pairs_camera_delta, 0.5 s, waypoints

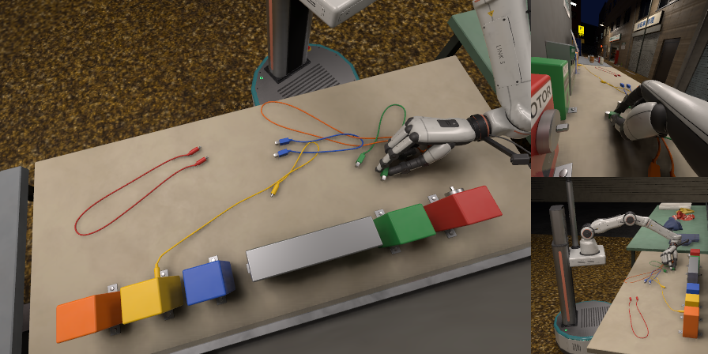R 353 -22 717, -43 61 67, -89 -42 -19, 0, tips 36 74 169, 31 102 183, 9 62 105, -14 57 94, -31 55 85. Base. Camera 1510, -4 -33 -94

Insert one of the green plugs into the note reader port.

position x=-3 y=-13 z=-35 rotation rx=-0.7 ry=+11.1 rz=-8.0 thumb thumb_x=+2 thumb_y=+12 thumb_z=-6 index index_x=-1 index_y=-11 index_z=-1 middle middle_x=+0 middle_y=+0 middle_z=+0 ring ring_x=+0 ring_y=+0 ring_z=+0 little little_x=+0 little_y=+0 little_z=+0 | base forward=+0 left=+0 turn_left=+0.0
